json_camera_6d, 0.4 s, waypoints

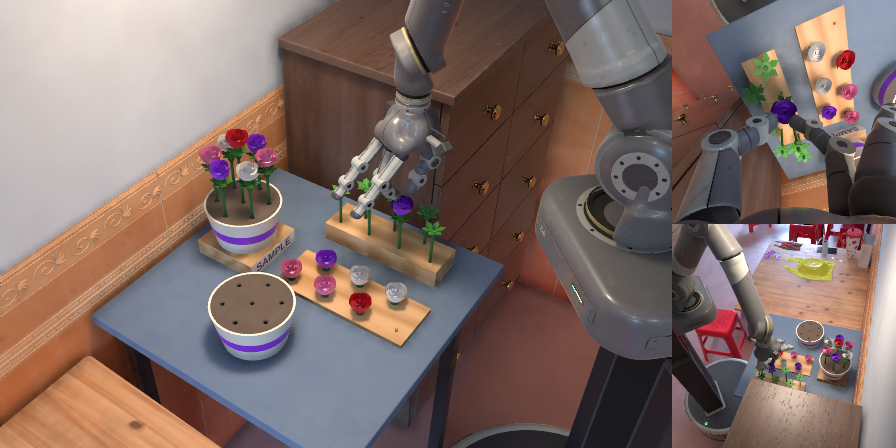R 125 -67 1392, -3 77 63, -85 31 -42, 13, tips 0 -20 175, 30 122 160, 0 17 178, -30 124 158. Base. Camera 1827, 0 -76 -65
{"arm": {"position": [0.125, -0.067, 1.392], "rotation": [0.523, 0.554, -0.648, -0.852, 0.310, -0.423], "gripper": 0.013, "thumb": [0.000, -0.020, 0.175], "index": [0.030, 0.122, 0.160], "middle": [0.000, 0.017, 0.178], "ring": [-0.030, 0.124, 0.158]}, "base": [0.000, 0.000, 0.000]}

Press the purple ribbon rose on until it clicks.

{"arm": {"position": [0.125, -0.062, 1.396], "rotation": [0.523, 0.554, -0.648, -0.852, 0.310, -0.423], "gripper": 0.014, "thumb": [0.000, -0.020, 0.177], "index": [0.030, 0.124, 0.156], "middle": [0.000, 0.017, 0.178], "ring": [-0.030, 0.125, 0.157]}, "base": [0.000, 0.000, 0.000]}
